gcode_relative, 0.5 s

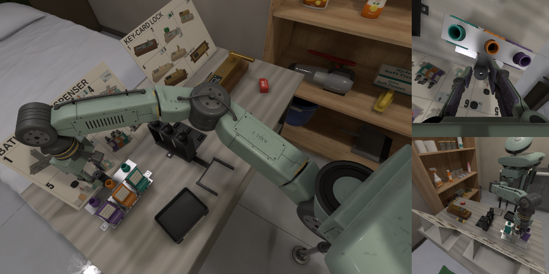R 701 401 928, 0 0 -100, -64 77 0, 34. Base. Camera 258 271 1509, 48 -28 -83, -61 -79 -9

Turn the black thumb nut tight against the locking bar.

G91 G1 X0.5 Y0.3 Z-0.4 A0.1 B0.1 C61.5 S34.4
